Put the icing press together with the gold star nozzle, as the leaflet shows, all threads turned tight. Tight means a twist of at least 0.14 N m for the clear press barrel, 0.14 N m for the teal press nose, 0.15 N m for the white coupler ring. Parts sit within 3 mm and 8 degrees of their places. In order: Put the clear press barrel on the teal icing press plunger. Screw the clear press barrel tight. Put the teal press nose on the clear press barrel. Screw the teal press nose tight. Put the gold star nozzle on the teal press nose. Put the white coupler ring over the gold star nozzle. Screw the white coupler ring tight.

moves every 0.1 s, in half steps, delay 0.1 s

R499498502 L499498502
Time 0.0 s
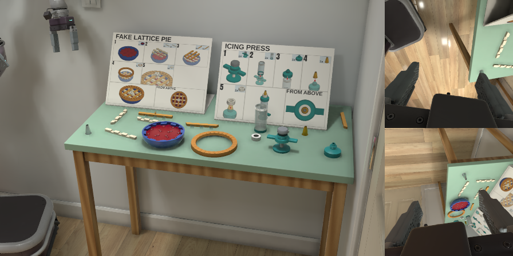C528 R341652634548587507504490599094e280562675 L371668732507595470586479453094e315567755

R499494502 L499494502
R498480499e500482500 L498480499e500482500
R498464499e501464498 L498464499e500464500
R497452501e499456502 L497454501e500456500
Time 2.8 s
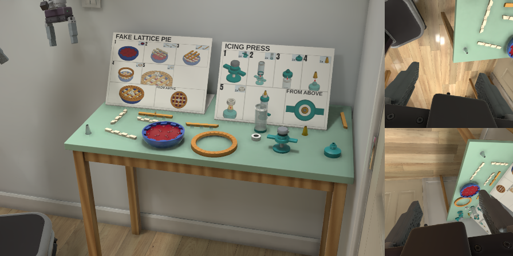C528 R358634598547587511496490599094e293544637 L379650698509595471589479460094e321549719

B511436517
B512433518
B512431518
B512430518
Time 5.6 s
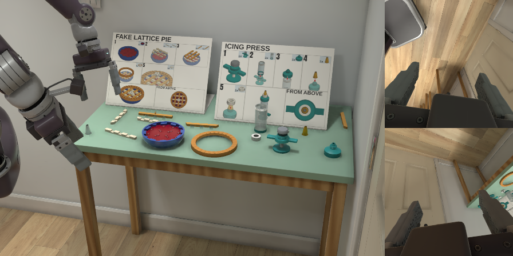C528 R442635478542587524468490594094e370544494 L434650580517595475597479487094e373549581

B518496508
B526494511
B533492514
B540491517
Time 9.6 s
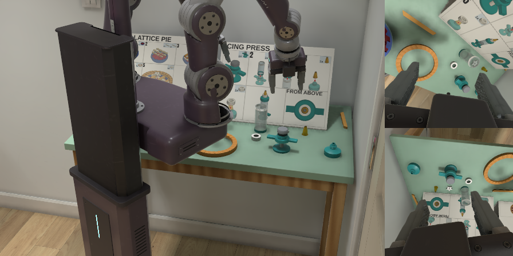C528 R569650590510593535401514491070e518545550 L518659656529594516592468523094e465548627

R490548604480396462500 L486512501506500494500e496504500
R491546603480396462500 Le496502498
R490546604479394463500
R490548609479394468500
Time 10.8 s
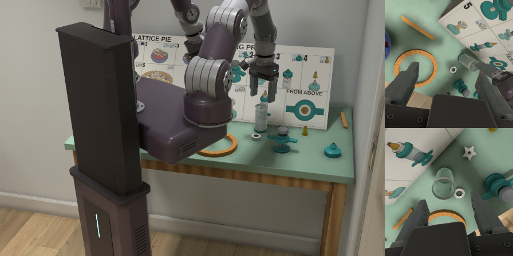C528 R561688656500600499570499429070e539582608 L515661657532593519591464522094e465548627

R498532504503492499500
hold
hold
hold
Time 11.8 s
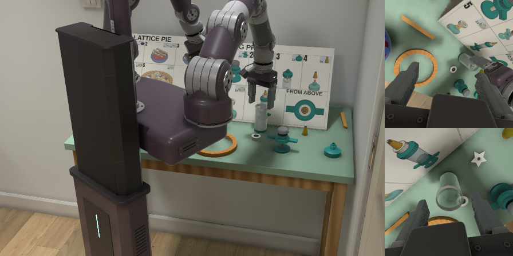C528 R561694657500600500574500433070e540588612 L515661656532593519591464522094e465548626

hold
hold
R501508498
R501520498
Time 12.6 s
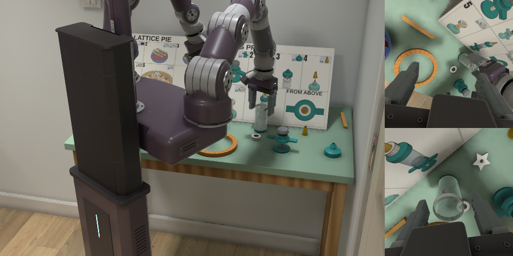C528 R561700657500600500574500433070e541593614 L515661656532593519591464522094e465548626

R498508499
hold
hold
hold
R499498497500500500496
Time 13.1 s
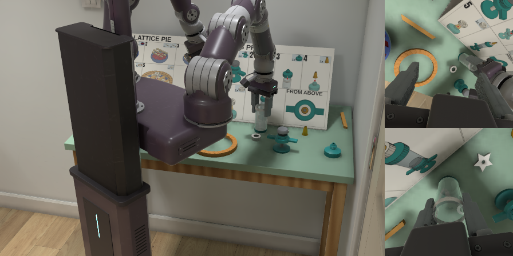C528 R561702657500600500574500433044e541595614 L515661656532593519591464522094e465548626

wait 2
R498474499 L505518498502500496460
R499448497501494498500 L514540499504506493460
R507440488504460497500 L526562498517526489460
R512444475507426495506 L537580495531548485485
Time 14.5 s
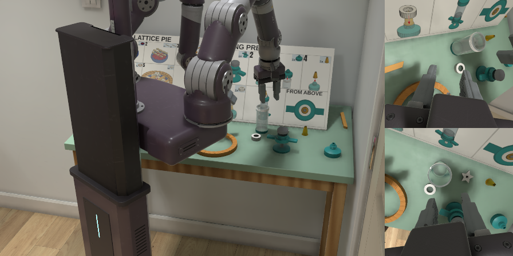C528 R566684647507599512596490525040e540575601 L531690652561577518568461438040e495576641

R499498502500500500530
R494498511496498503500
R486498525493496505500 L496498498
R481502538486492508500
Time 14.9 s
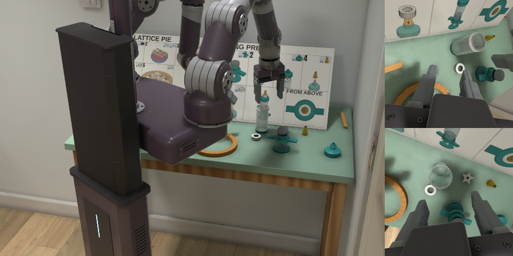C528 R566684649505599510596492526070e540575602 L532690652561577518568461438040e495576641

R480510544482492508500
R486524529487496507500
R494534511
R499524497
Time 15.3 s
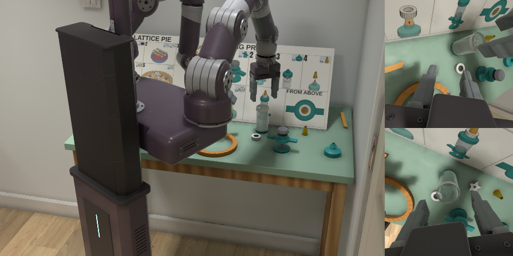C528 R562688656500600499595500531070e540584610 L531690652561577518568461438040e495576641

R500506496
hold
hold
R498514499
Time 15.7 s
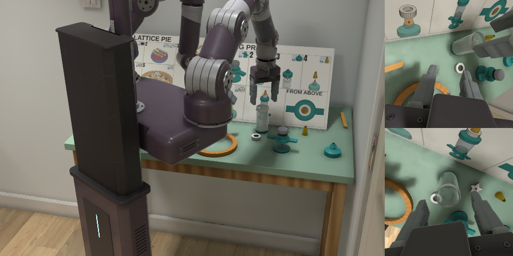C528 R563690656500600500595500531070e540586610 L531690652561577518568461438040e495576641

R497530496
R497544496
R499548497
R499538497
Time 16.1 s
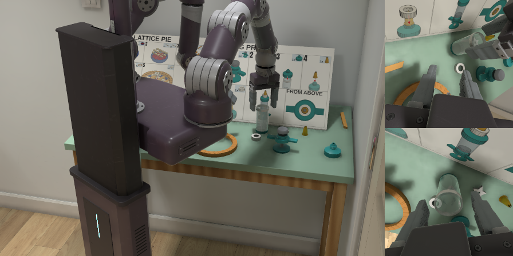C528 R562698656500600500595500530070e541590612 L531690652561577518568461438040e495576641

R499522497501500498470
hold
hold
hold
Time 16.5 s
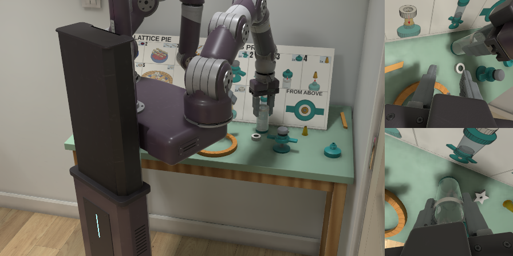C528 R562702656500600500595499530044e542594614 L531690652561577518568461438040e495576641

hold
R498498499500500500496
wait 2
R499474497 L515502485506516501500
R501446498500496500500 L530506471512536502500
R513424501505480498500 L545510456520558502500
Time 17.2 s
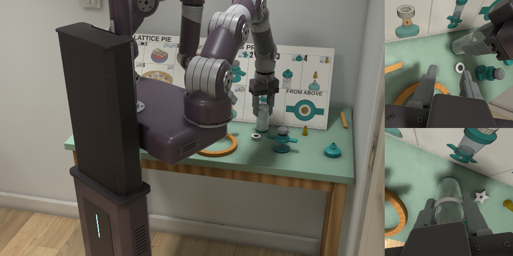C528 R562702656500600500595500530044e541593613 L532690652561577517567461437040e496576641

R528414499512460495500 L560514444527578501500
R534418484515434490500 L566518438533590498500
R533428466514412487500 L566518438536594493500
R525442447506402485500 L564524442534590489500
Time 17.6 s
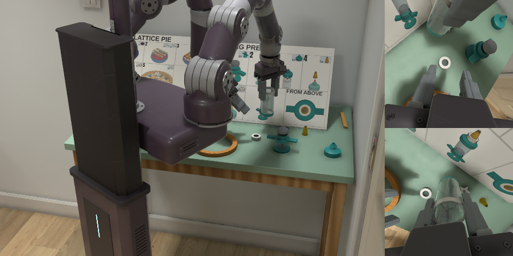C528 R567684655503600509581492558044e541579605 L545694640564577497520479405040e500581639

R518458434497398485500 L560530449527576488500
R514472425491396488500 L548534463516548491500
R511482417483398493500 L534532480507522495500
R510494407480402498500 L516518491
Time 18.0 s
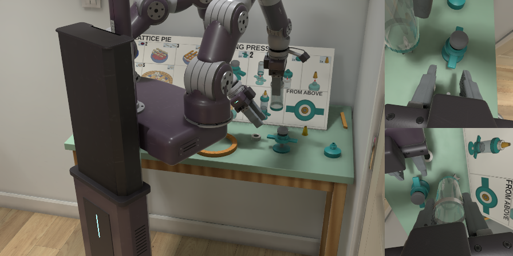C528 R573674642505599513517486598044e542568594 L558701630562575477466499406040e507590638

R509506409479412505500
R506524435484438505500
R504536468492466502500 L498498499
R501526489498486499500
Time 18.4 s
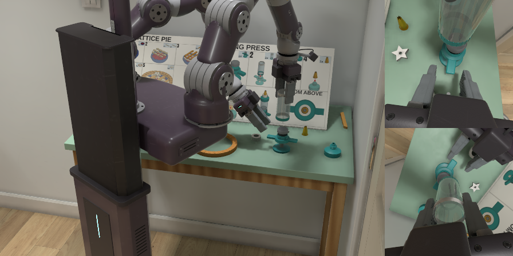C528 R575676624500600501456499590044e545567589 L561704628562574476464500407040e509593638

R499508497
hold
hold
hold
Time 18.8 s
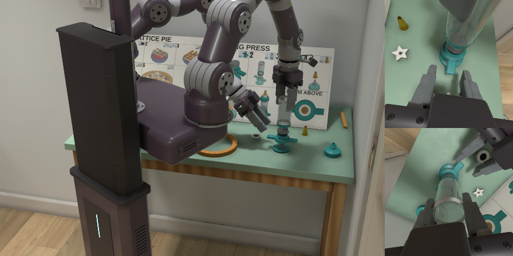C528 R576679623500600501451500587044e546568589 L561704629562574476464500407040e509593637

R497498501
R496498503 L497498501
L496498503
hold
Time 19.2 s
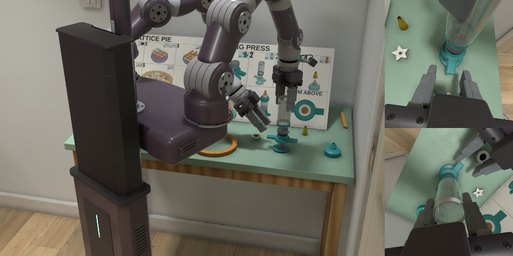C528 R576679623500600501451500587044e546568589 L561704629562574476464500407040e509593637

hold
hold
L502514492500502500500
L507528488
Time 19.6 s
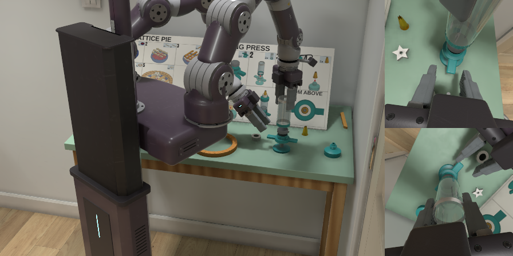C528 R576679623500600501451500587044e546568590 L561704629562574476464500407040e509593638

L515536485501502498500
L520538484
L517528486
L511514492500500500460
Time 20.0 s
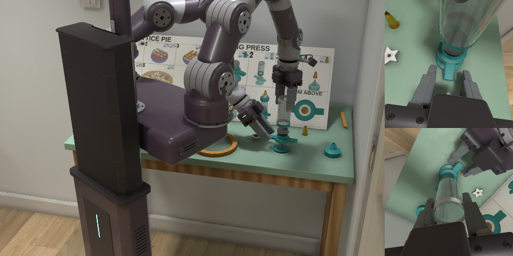C528 R576679623500600501451500587044e546568590 L565713626562574475462500407040e513601636

hold
L498500499
hold
L498498499
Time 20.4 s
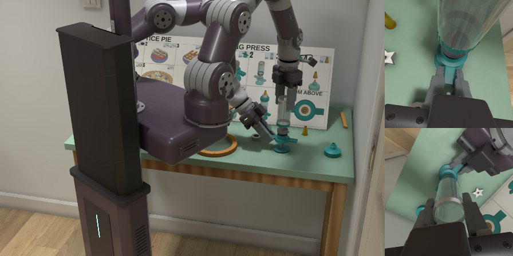C528 R576679623500600501451500587044e546568589 L566714625562574475462500407017e514603635

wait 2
R496506498
R496516498
R496522498
R498526499
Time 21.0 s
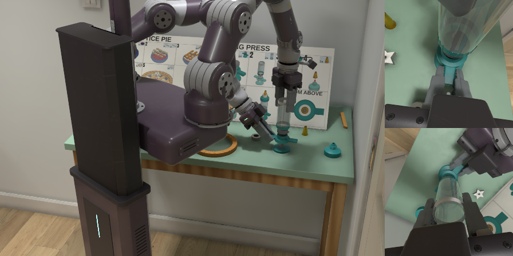C528 R575681623500600500451500587044e547570590 L566714625562574475462500407017e514603635

R498526499500500500500
R498526499
R497520501
R496512500500506500500
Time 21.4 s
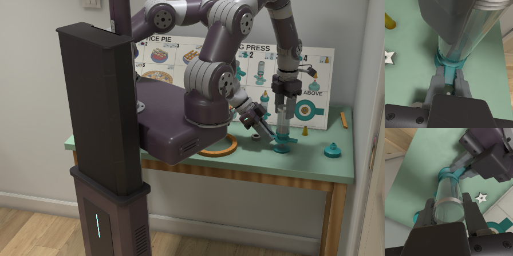C528 R576687623500600500451500587044e549574593 L566714625562574475462500407017e514603635

R496506498500536500500
R498504499500570500500
R498504499498594499500
R497504501498608499500
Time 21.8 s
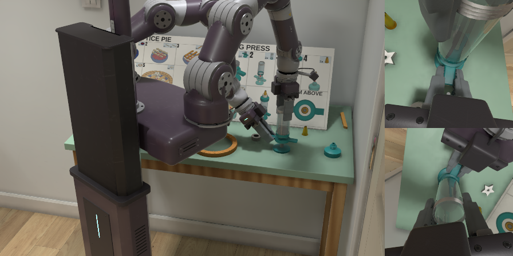C528 R575689623500600500485500599044e549574593 L566714625562574475462500407017e514603635

R498504499498612499500
R498504499500612500500
R498502499500614500500
R497502501498614499500
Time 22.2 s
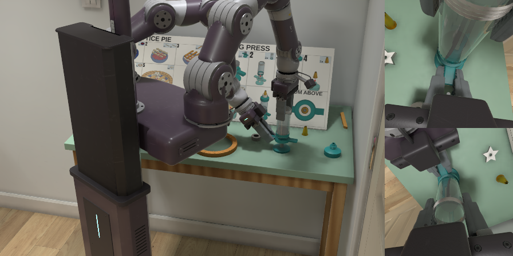C528 R575689623500600501555499583044e549574593 L566714625562574475462500407017e514603635

R497502501497614501500
R498502499500614500500
R498502499500614500500
R498502499500614500500
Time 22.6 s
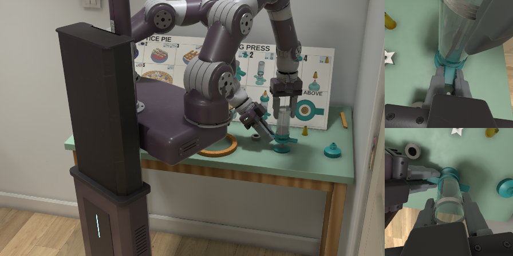C528 R575689623500600500599500512044e549575593 L566714625562574475462500407017e514603635

R497502501500614500500
R497502501500614500500
R498502499500616500500
R498502499500614500500
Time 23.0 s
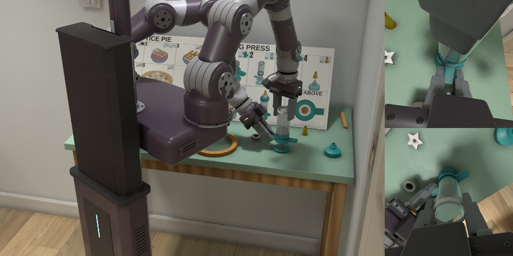C528 R575689623500600500566500425044e549575593 L566714625562574475462500407017e514603635

R498500499500614500500
R498500499498614499500
R498500499498614499500
R498500499500614500500
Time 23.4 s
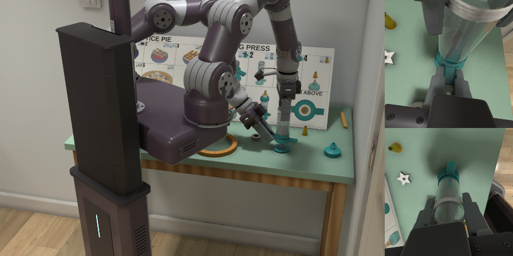C528 R575689623500600500496500400044e549575593 L566714625562574475462500407017e514603635

R498500499500614500500
R498500499498614499500
R498500499498614499500
R498500499500612500500
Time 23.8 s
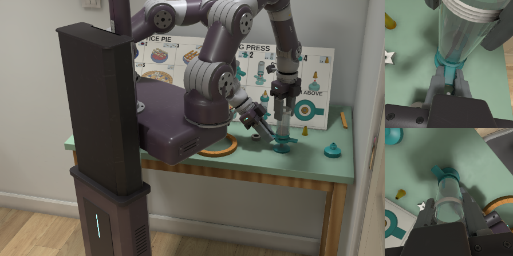C528 R575689623500600500421500438044e549575593 L566714625562574475462500407017e514603635

R498500499500602500500
R497500501498584499500
R497498501500548500500
R498498499500516500500
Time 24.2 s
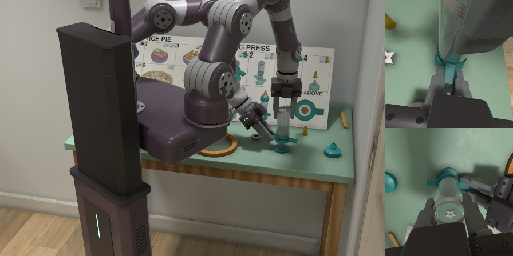C528 R575689623500600500401500514044e549575593 L566714625562574475462500407017e514603635

hold
hold
R498500499500500500510
hold
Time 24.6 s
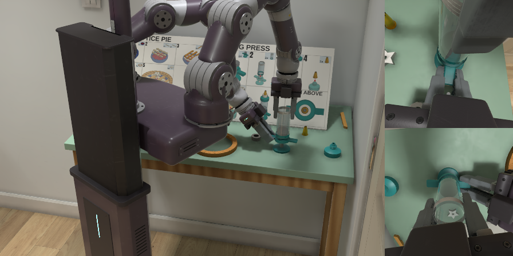C528 R575689623500600500401500517044e549575593 L566714625562574475462500407017e514603635

hold
hold
R497496501500494500500
R497496501500466500500
R498498499500434500500
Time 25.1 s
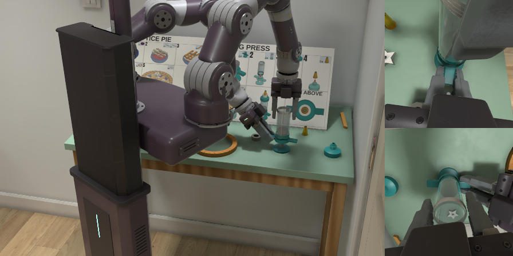C528 R575689623500600500401500515054e549575593 L566714625562574475462500407017e514603635

R498500499500412500500
R498498499502398501500
R498498499502394501500
R498498499500394500500
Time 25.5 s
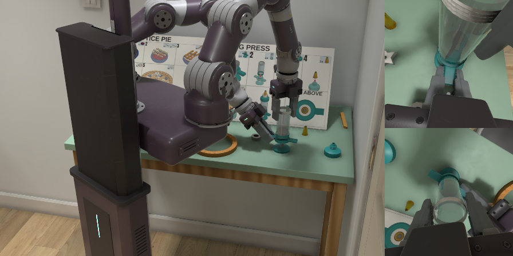C528 R575689623500600500411500454054e549575593 L566714625562574475462500407017e514603635

R497498501500392500500
R497498501500392500500
R498498499500394500500
R498498499501394503500
